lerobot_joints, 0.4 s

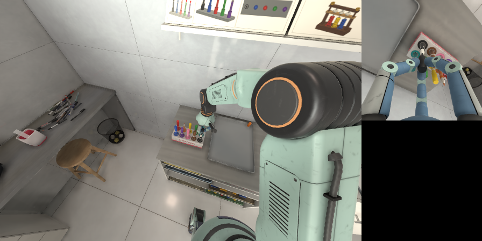R joints -27 32 99 -5 45 -66, 450 227 193, 0 -2 -100, -11 99 -2, 12, tips 0 -13 146, 13 7 146, -13 7 146. Torso joints 302. Base. Camera 41 233 787, 58 19 -79, 31 -95 0
{"j1.pos": -26.9, "j2.pos": 31.6, "j3.pos": 99.3, "j4.pos": -5.3, "j5.pos": 44.7, "j6.pos": -65.8, "grip.pos": 8, "thumb_x.pos": 0.0, "thumb_y.pos": -12.9, "thumb_z.pos": 145.9, "index_x.pos": 12.6, "index_y.pos": 6.8, "index_z.pos": 146.0, "middle_x.pos": -12.7, "middle_y.pos": 6.9, "middle_z.pos": 146.0, "t1.pos": 302.2, "forward.pos": 0.0, "left.pos": 0.0, "turn_left.pos": 0.0}

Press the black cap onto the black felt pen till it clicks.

{"j1.pos": -26.4, "j2.pos": 35.4, "j3.pos": 99.8, "j4.pos": -5.0, "j5.pos": 40.3, "j6.pos": -66.3, "grip.pos": 0, "thumb_x.pos": 0.0, "thumb_y.pos": -1.0, "thumb_z.pos": 139.9, "index_x.pos": -3.1, "index_y.pos": -1.9, "index_z.pos": 137.2, "middle_x.pos": 3.2, "middle_y.pos": -2.1, "middle_z.pos": 137.1, "t1.pos": 302.1, "forward.pos": -0.2, "left.pos": -0.2, "turn_left.pos": 0.0}
